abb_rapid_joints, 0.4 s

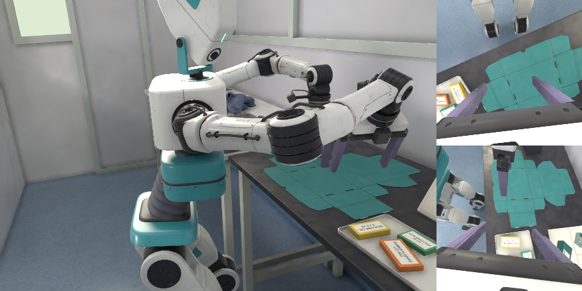R joints 106 60 -95 93 -58 83 -56, 476 -232 193, 0 47 -88, 100 0 0, 128. L joints 107 8 -98 86 -73 86 -104, 440 -21 143, 0 0 -100, 0 100 0, 128. Torso joints 303. Base. Camera 30 -1095 575, 8 94 -32, 99 -10 -5
T_ROB_R: MoveAbsJ [106.3,59.6,-95.1,92.6,-58.1,83.0,-56.3], vmax, fine, tool0;
T_ROB_R: g_MoveTo 128.0;
T_ROB_L: MoveAbsJ [106.9,8.2,-97.6,85.6,-72.9,86.3,-104.3], vmax, fine, tool0;
T_ROB_L: g_MoveTo 128.0;
Set_torso [302.7];
Set_base [0.0,0.0,0.0];

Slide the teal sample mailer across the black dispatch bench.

T_ROB_R: MoveAbsJ [106.3,59.9,-95.1,92.8,-58.1,82.9,-56.3], vmax, fine, tool0;
T_ROB_L: MoveAbsJ [106.9,8.1,-97.6,85.5,-72.9,86.4,-104.3], vmax, fine, tool0;
Set_base [0.0,-0.1,7.8];
